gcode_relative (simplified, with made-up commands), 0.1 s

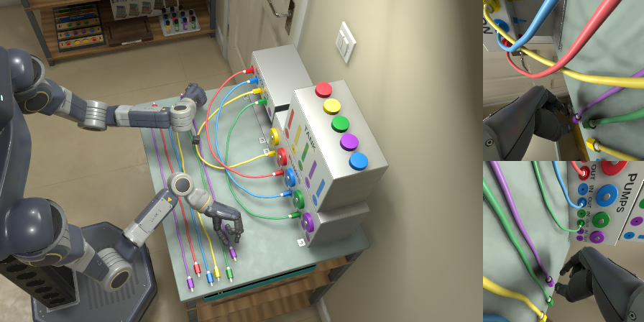R 521 -217 893, -1 -76 -64, 100 -2 0, 7, tips 15 31 125, 16 62 126, 6 43 75, -10 40 66, -21 39 60. L 525 327 893, -25 72 -64, -94 -33 0, 7, tips 15 -31 125, 15 -62 125, 7 -43 74, -10 -40 66, -21 -39 60. Base. Camera 331 -653 2194, 20 46 -87, 95 -30 6

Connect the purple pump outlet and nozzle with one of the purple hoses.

T1 G91 G1 X0.0 Y-0.4 Z-2.4
T2 G91 G1 X-0.6 Y0.2 Z-1.9 A0.0 B0.0 C-1.2 S7.0
